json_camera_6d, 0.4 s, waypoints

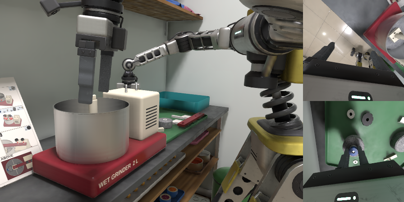R -114 31 1160, -3 98 20, 100 4 -6, 26. L -101 -19 427, -12 97 20, 4 -19 98, 110. Base. Camera 348, 3 -98 -20
{"right": {"position": [-0.114, 0.031, 1.160], "rotation": [0.067, -0.197, 0.978, 0.997, 0.038, -0.060], "gripper": 0.026}, "left": {"position": [-0.101, -0.019, 0.427], "rotation": [-0.992, -0.129, 0.012, 0.037, -0.194, 0.980], "gripper": 0.110}, "base": [0.000, 0.000, 0.000]}

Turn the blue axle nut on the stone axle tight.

{"right": {"position": [-0.114, 0.035, 1.160], "rotation": [0.651, -0.135, 0.747, 0.759, 0.148, -0.634], "gripper": 0.000}, "left": {"position": [-0.102, -0.019, 0.427], "rotation": [-0.992, -0.128, 0.012, 0.037, -0.194, 0.980], "gripper": 0.110}, "base": [0.000, 0.000, 0.000]}
